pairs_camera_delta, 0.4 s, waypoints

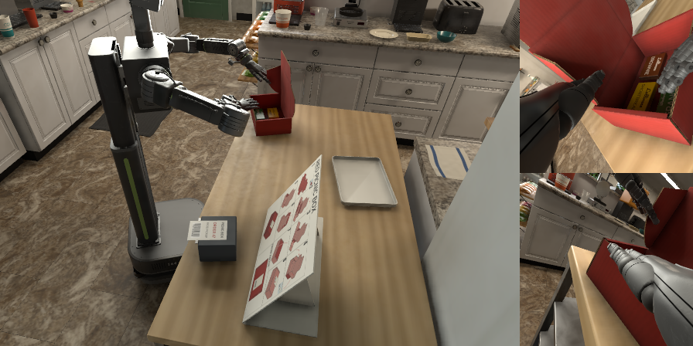R -83 -283 1681, 1 44 90, 67 -67 32, 25, tips 47 87 63, 22 122 80, 4 127 88, -15 122 82, -35 102 72. L -11 -437 1741, 15 83 54, -84 -19 52, 23, tips 47 -87 63, 24 -120 82, -6 -126 87, -16 -121 82, -34 -104 71. Base. Camera 1757, 3 -77 -63

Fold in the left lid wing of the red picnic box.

R: position x=-1 y=+5 z=+5 rotation rx=-0.7 ry=-1.4 rz=+1.1 grip=-3 thumb thumb_x=+0 thumb_y=+0 thumb_z=+0 index index_x=+1 index_y=-8 index_z=+8 middle middle_x=+0 middle_y=+1 middle_z=-1 ring ring_x=+0 ring_y=-5 ring_z=+5 little little_x=+1 little_y=+0 little_z=+0 | L: position x=+23 y=+34 z=-43 rotation rx=+0.5 ry=-13.5 rz=-11.2 grip=+2 thumb thumb_x=+1 thumb_y=+0 thumb_z=+0 index index_x=-3 index_y=-1 index_z=-3 middle middle_x=+17 middle_y=-3 middle_z=-3 ring ring_x=+1 ring_y=+0 ring_z=+0 little little_x=+0 little_y=+0 little_z=+0 | base forward=+0 left=+0 turn_left=+0.0
